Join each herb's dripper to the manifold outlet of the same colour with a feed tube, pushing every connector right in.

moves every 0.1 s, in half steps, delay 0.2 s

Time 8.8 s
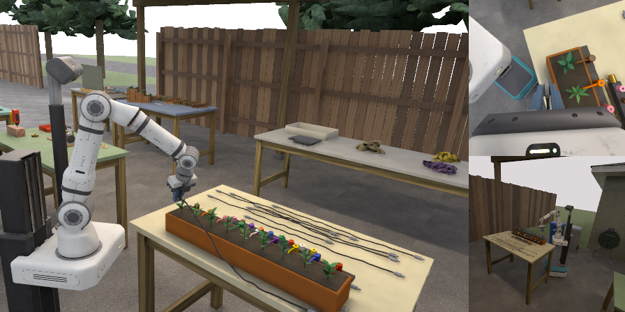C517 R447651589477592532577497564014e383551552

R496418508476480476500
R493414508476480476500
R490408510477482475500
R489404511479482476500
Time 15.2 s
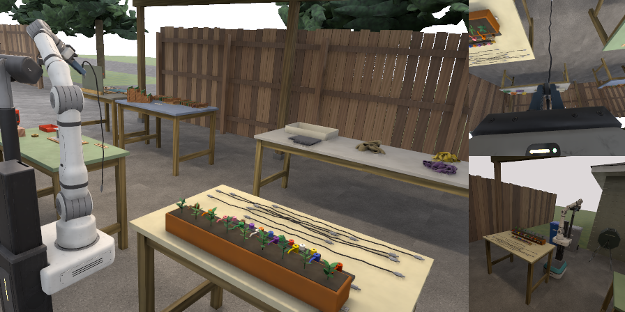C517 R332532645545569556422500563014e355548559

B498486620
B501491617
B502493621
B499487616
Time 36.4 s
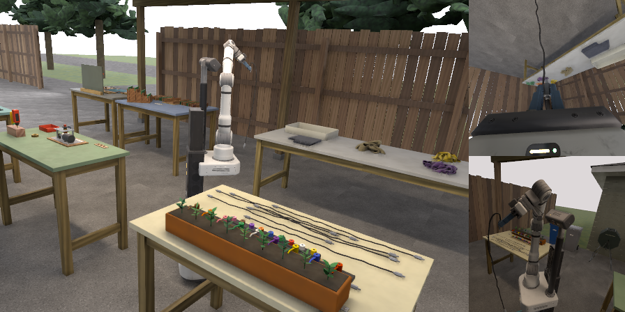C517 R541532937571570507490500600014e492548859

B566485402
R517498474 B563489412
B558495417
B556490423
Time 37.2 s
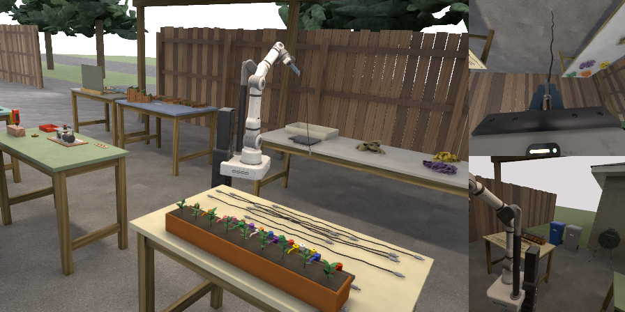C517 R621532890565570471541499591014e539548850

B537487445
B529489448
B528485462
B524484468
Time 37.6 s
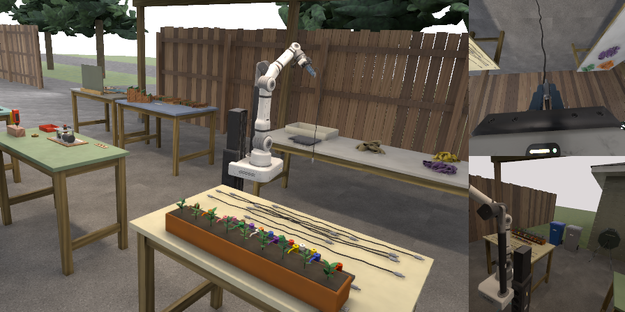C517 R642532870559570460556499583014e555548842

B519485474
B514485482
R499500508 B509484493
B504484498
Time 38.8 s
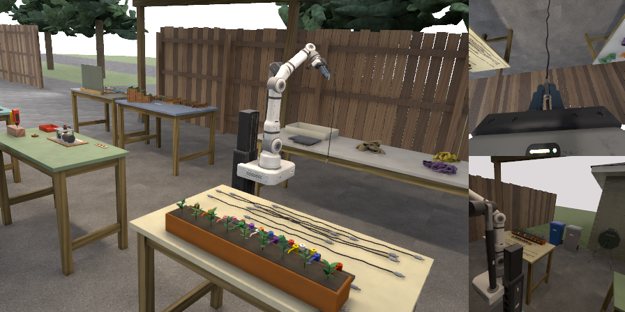C517 R660532846553570452567500574014e571548829

B544488518
B548489518
B552489518
B556490519
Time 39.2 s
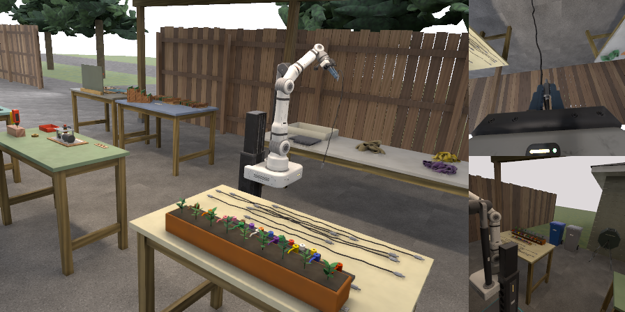C517 R673532836553570452567500574014e583548820

B559491519
B560492519
B561493519
B563494519
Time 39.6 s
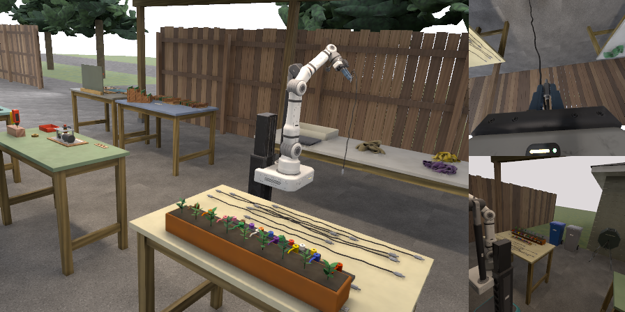C517 R691532822553570452567500574014e600548806

B563494519
B562495519
B561496519
B560497519
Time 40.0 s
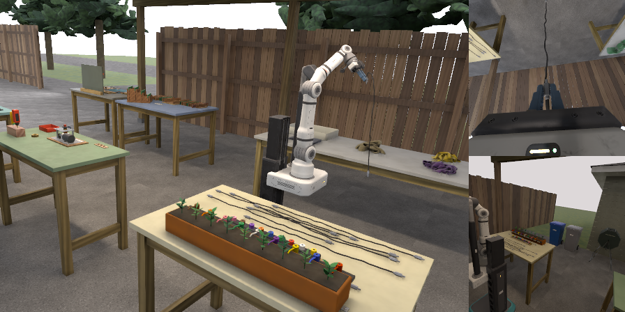C517 R711532806553570452567500574014e620548791

B558498520
B555498520
B551499520
B547500520
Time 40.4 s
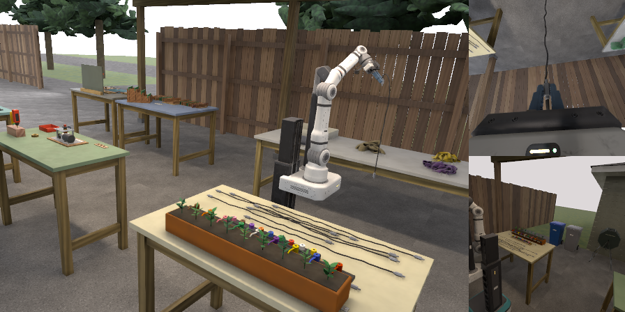C517 R730532792553570452567500574014e639548776

B543500519
B539501518
B533501517
B527501516
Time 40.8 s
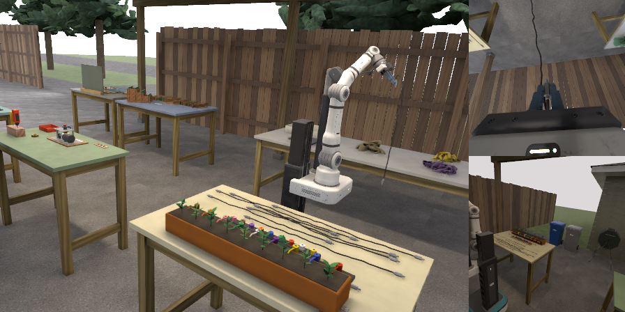C517 R744532781553570452567500574014e654548764

B522502514
B516502512
B510502510
hold
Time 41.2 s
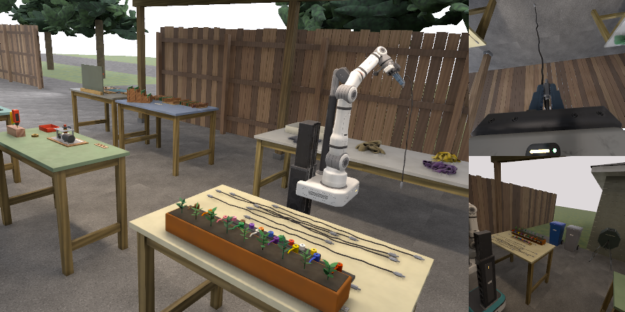C517 R752532776554570453566500575014e663548757

hold
hold
hold
hold
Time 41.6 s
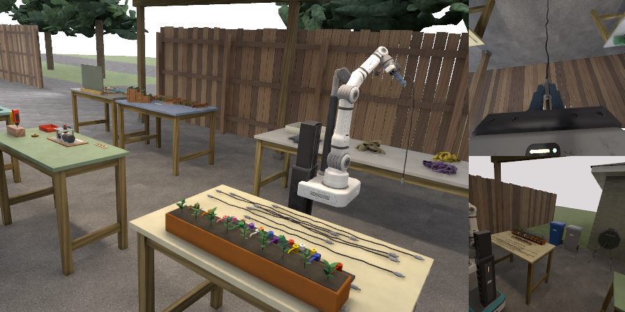C517 R753532776554570453565500576014e666548756

hold
hold
hold
hold
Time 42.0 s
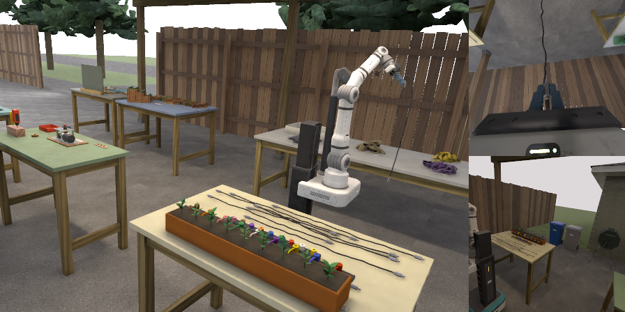C517 R754532776554570453565500576014e665548756

B500500500
hold
hold
B500500499
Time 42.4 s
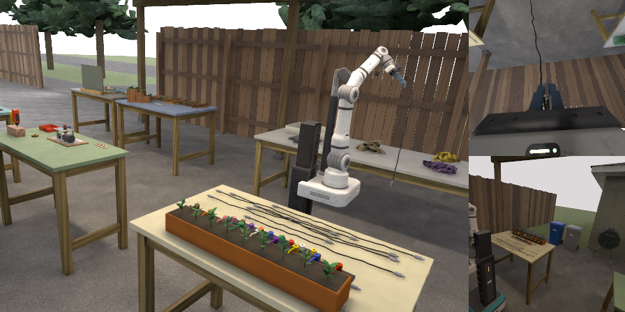C517 R754532776554570453565500576014e665548756

B501500495
B502500489
B504500479
B505500467
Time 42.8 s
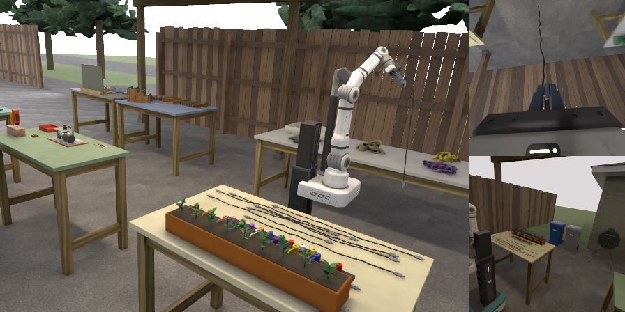C517 R754532776554570453565500576014e666548756

B506500456
R500500497 B507500447
B508500439
B510500430
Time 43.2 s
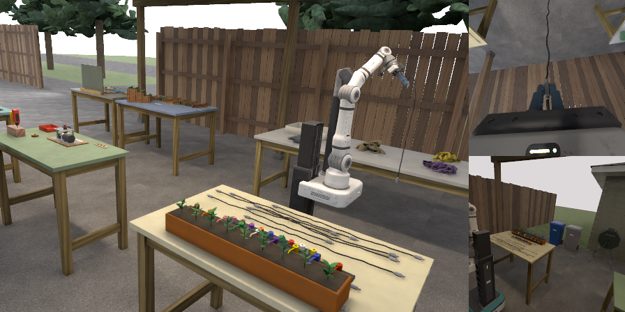C517 R756532769552570450569500572014e667548754

B511500422
B512500413
B513500405
R500500497 B513500397
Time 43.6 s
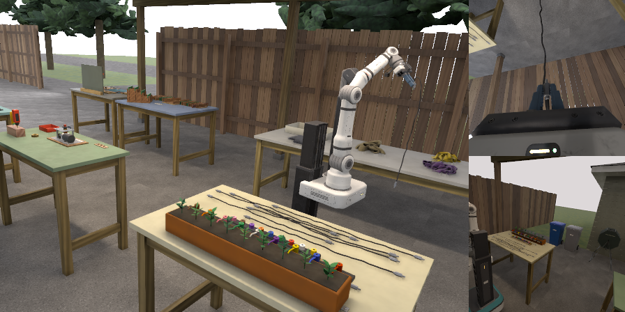C517 R758532753545570444578500563014e668548750

B515500389
R499500496500502500500 B515500383
B515501380
B516500374
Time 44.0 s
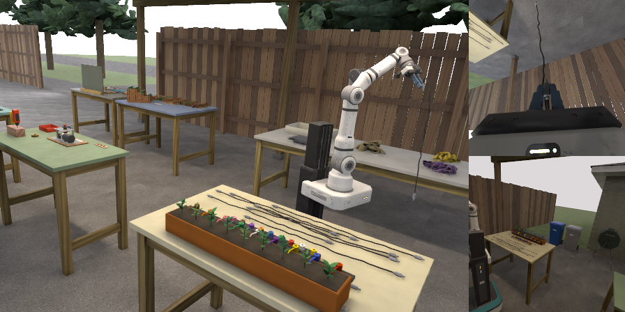C517 R758532733535570438587500549014e668548744

B519498369
B517501368
B515504370
B518498377
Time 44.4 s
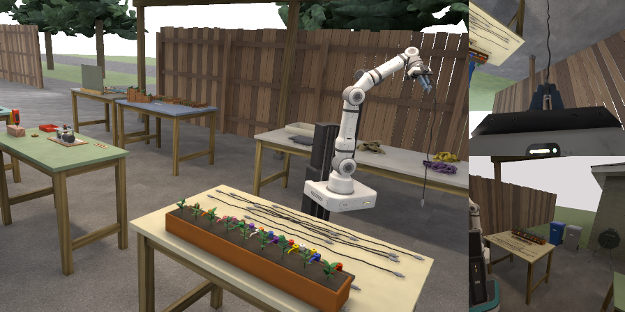C517 R749532699517570431597500523014e667548737

B519497380
B516502382
B518498381
B521494386
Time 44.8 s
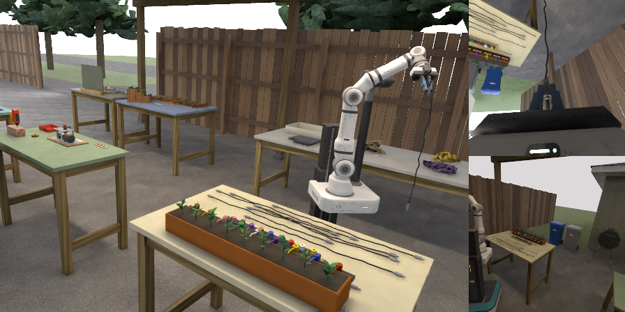C517 R734532672498570429600499496014e665548731

B518499390
B516501388
B517495397
B515496400
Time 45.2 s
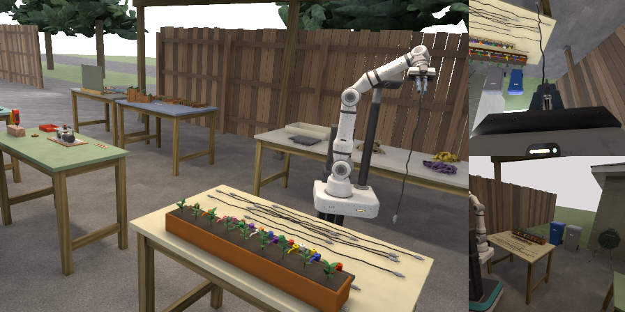C517 R716532652480570432596500471014e662548725

B513500404
B514495411
R492500496500500500500 B515494419
B511498428
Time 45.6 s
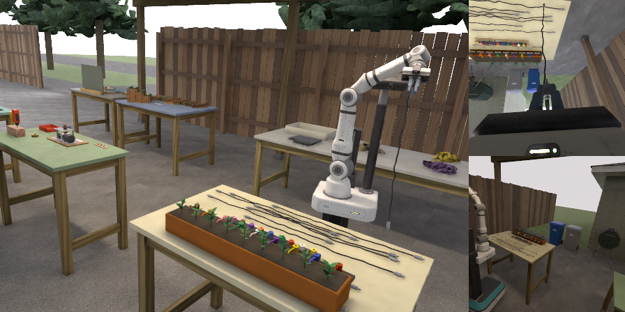C517 R696532638464570438587501450014e657548721

R519500505 B510497431
B510494441
R484498500 B508496447
B506497453
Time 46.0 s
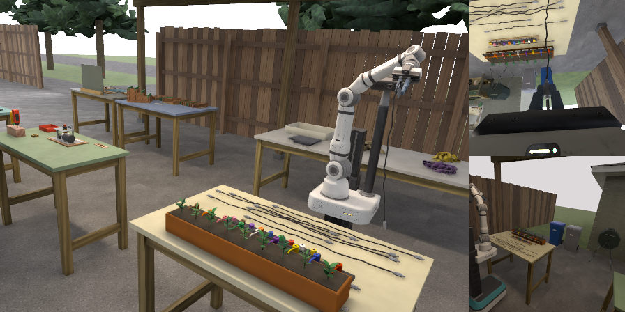C517 R676532630455570444578500437014e653548718

B505496462
R496500501 B503496469
B502496477
hold
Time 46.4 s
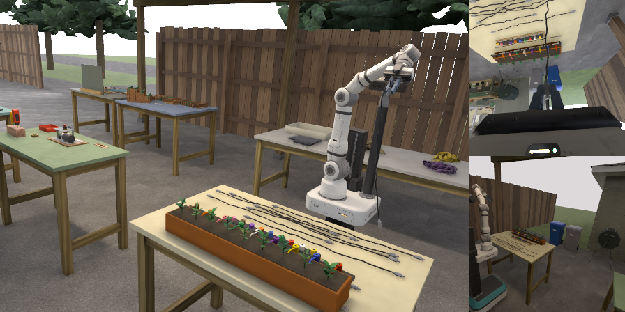C517 R664532627450570449572500430014e650548716

R503500500
hold
hold
B500500500
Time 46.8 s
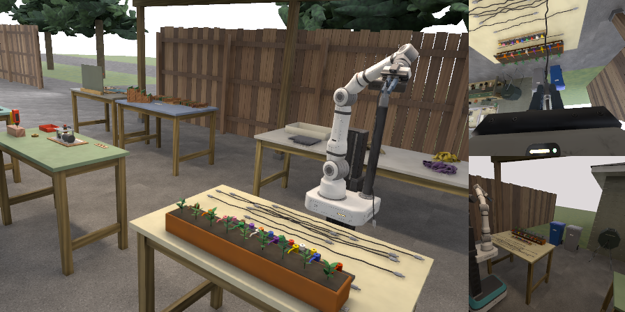C517 R662532627449570450570500429014e649548716

hold
hold
hold
hold
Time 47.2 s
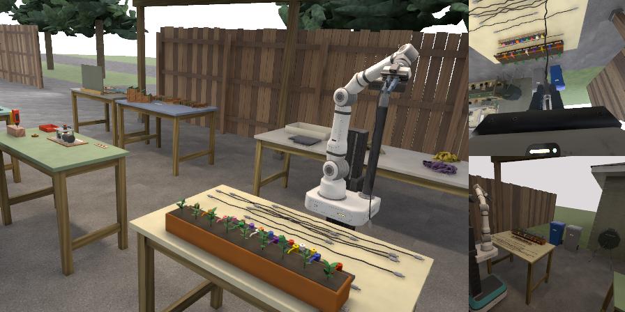C517 R662532627449570450570500429014e649548716

hold
hold
hold
hold
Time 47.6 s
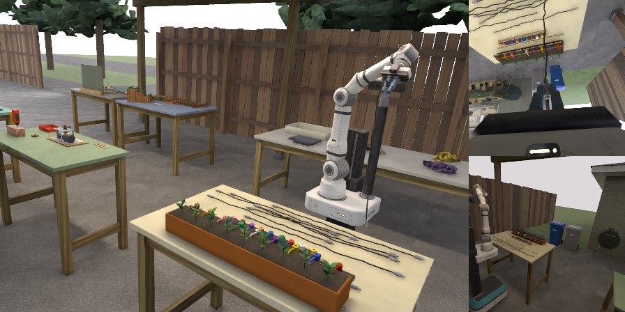C517 R662532627449570450570500429014e649548716

hold
hold
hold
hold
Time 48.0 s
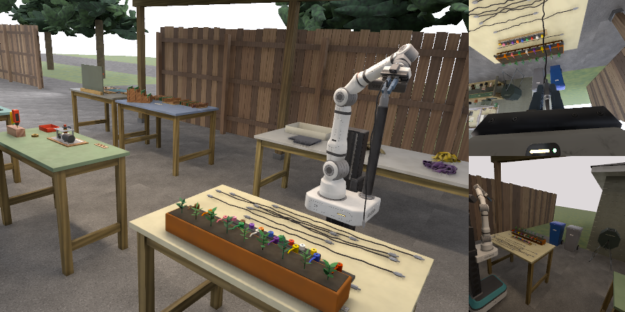C517 R662532627449570450570500429014e649548716

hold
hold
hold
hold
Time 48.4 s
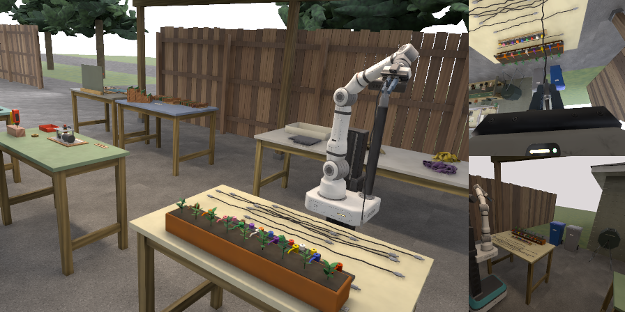C517 R662532627449570450570500429014e649548716

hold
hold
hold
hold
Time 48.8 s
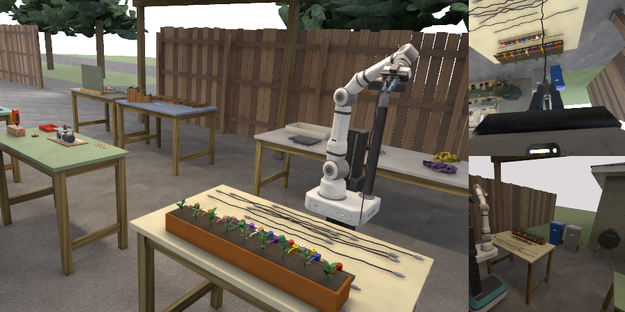C517 R662532627449570450570500429014e649548716

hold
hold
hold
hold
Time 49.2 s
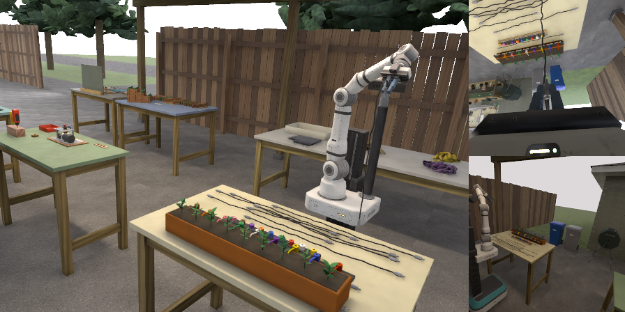C517 R662532627449570450570500429014e649548716

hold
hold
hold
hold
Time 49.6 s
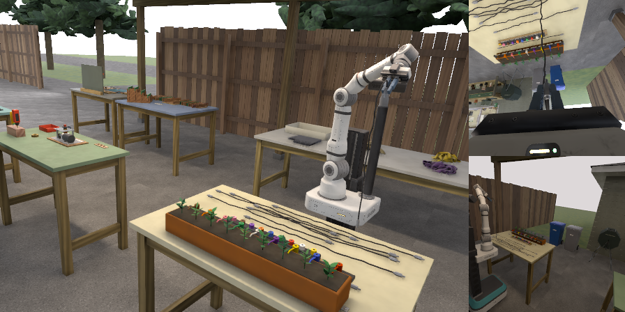C517 R662532627449570450570500429014e649548716

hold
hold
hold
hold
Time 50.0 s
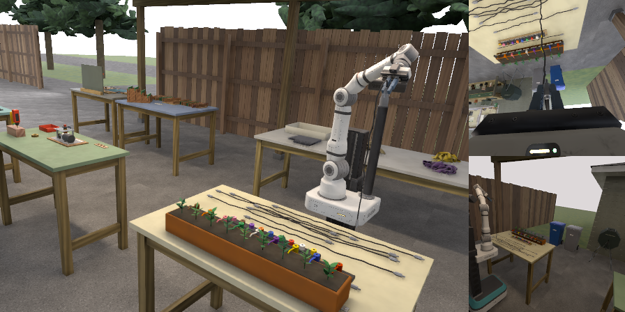C517 R662532627449570450570500429014e649548716

R495500478498496501500
R493502452497490502500
R488504423497484502500
R485504407497478505500
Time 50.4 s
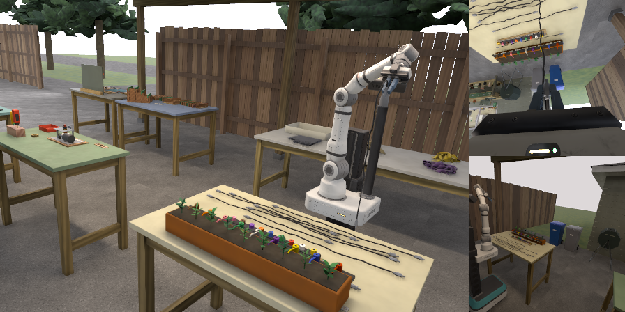C517 R662532624450570449571500430014e650548716

R483504394494476505500
R482506384494474505500
R481506380494474505500
R481506380492472506500
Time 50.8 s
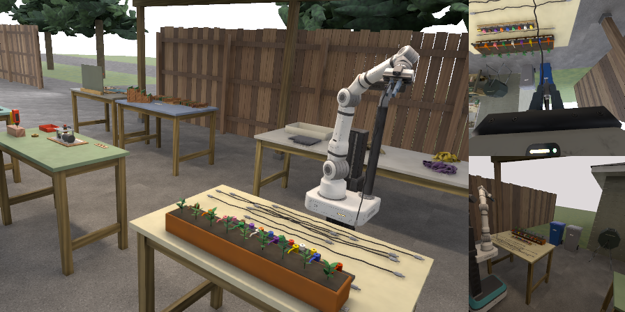C517 R659534606456567440581500441014e653548710

R483504381491472505500
R483504381492472503500
R483506378492472503500
R481510380492474503500
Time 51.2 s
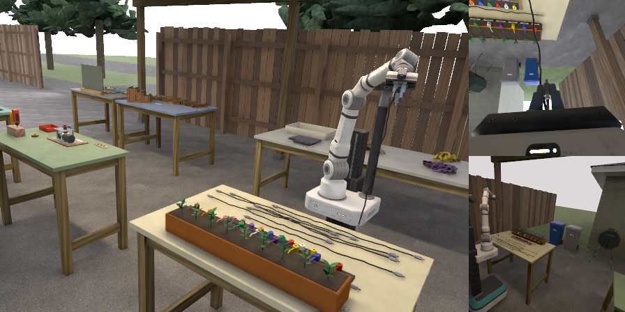C517 R655535582466563430590500457014e655550699

R476520389492476503500
R472538400494480502500
R465564420498488501500
R458584447
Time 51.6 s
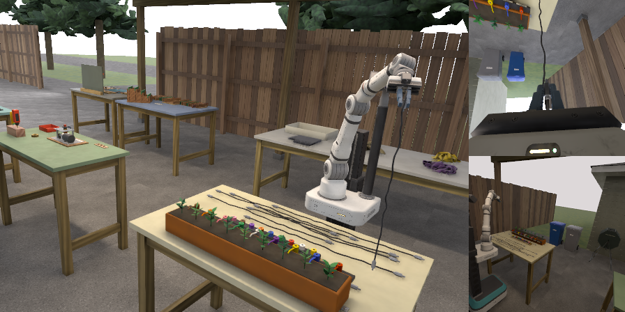C517 R651538559478560423596500473014e655553683

R447594481504500499500
R439592510506502498500
R430584535506502498500
R427576550504504499500
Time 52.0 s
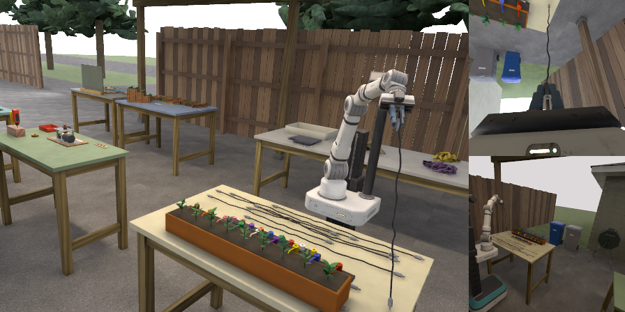C517 R642555549481561423597500476014e652554680

R425570559504504499500
R424568562506504498500
R423568561507504499500
R423566561507504499500
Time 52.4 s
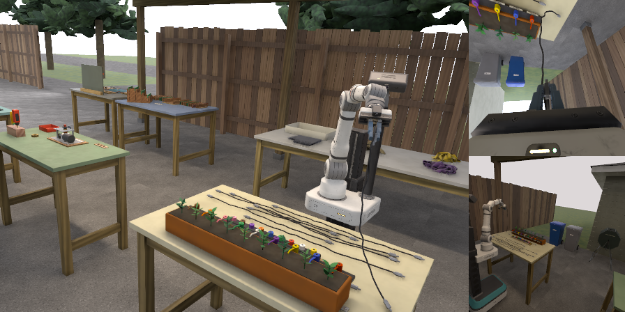C517 R627571559480563425597500474014e649551693

R424566562507504499500
R424566562506502498500
R424566562506504498500
R423566561506504498500
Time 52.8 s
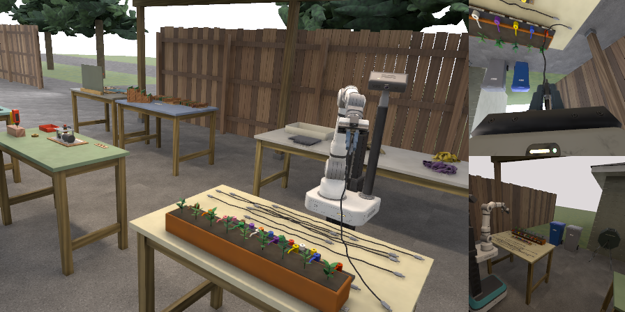C517 R612584572479567428596500472014e648549703

R423566561507504499500
R423568561
R423568558504504499500
R421568555504504499500
